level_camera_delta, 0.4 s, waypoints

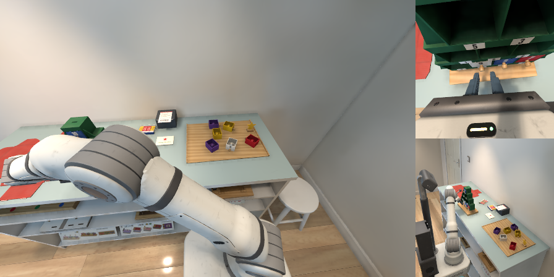R -489 496 331, -6 82 56, 99 -1 12, 24. Base. Camera 584, 0 69 72, 100 0 0

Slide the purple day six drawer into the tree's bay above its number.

R591469487500549500500 B500500500
